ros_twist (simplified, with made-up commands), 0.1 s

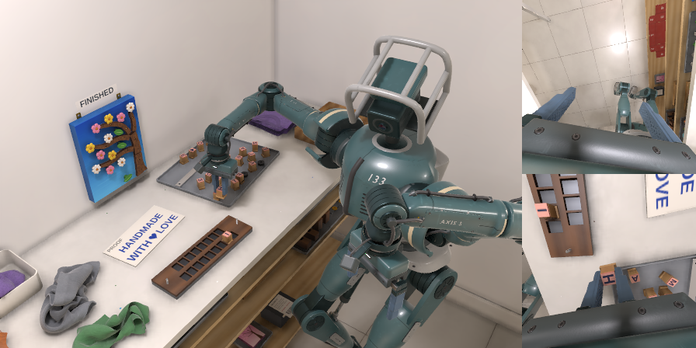R 355 -401 902, 0 -1 -100, 57 -82 1, 21. L 369 348 1165, 0 0 -100, 0 -100 0, 110. Base. Camera 866 832 1927, -38 -71 -59, -88 48 -1

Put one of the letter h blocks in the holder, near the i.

right_twist: {linear: {x: 0.128, y: 0.219, z: 0.000}, angular: {x: 0.03, y: 0.00, z: -0.38}}
right_gripper: {position: 0.013}
left_twist: {linear: {x: 0.000, y: 0.000, z: 0.000}, angular: {x: 0.00, y: 0.00, z: 0.00}}
left_gripper: {position: 0.110}
cmd_vel: {linear: {x: 0.000, y: 0.000}, angular: {z: 0.00}}
